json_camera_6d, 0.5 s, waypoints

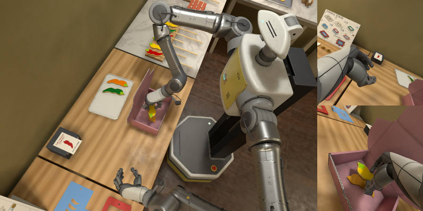R -37 17 1214, -12 48 87, -97 12 -20, 15, tips 16 28 122, 18 72 123, 7 47 74, -11 45 66. L -133 278 905, -25 -43 87, 97 -16 20, 30, tips 15 -27 134, 25 -74 136, 6 -73 135, -11 -75 131. Base. Camera 1145, 11 -48 -87
{"right": {"position": [-0.037, 0.017, 1.214], "rotation": [0.196, 0.870, -0.453, -0.973, 0.116, -0.199], "gripper": 0.015, "thumb": [0.016, 0.028, 0.122], "index": [0.018, 0.072, 0.123], "middle": [0.007, 0.047, 0.074], "ring": [-0.011, 0.045, 0.066]}, "left": {"position": [-0.133, 0.278, 0.905], "rotation": [-0.049, -0.888, -0.457, 0.966, -0.158, 0.204], "gripper": 0.030, "thumb": [0.015, -0.027, 0.134], "index": [0.025, -0.074, 0.136], "middle": [0.006, -0.073, 0.135], "ring": [-0.011, -0.075, 0.131]}, "base": [0.000, 0.000, 0.000]}

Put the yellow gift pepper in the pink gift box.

{"right": {"position": [-0.043, 0.043, 1.263], "rotation": [0.197, 0.869, -0.455, -0.973, 0.116, -0.201], "gripper": 0.012, "thumb": [0.016, 0.030, 0.122], "index": [0.018, 0.071, 0.123], "middle": [0.007, 0.047, 0.074], "ring": [-0.011, 0.045, 0.066]}, "left": {"position": [-0.133, 0.277, 0.905], "rotation": [-0.049, -0.888, -0.457, 0.966, -0.158, 0.204], "gripper": 0.030, "thumb": [0.015, -0.028, 0.134], "index": [0.025, -0.073, 0.135], "middle": [0.006, -0.073, 0.135], "ring": [-0.011, -0.074, 0.131]}, "base": [0.000, 0.000, 0.000]}
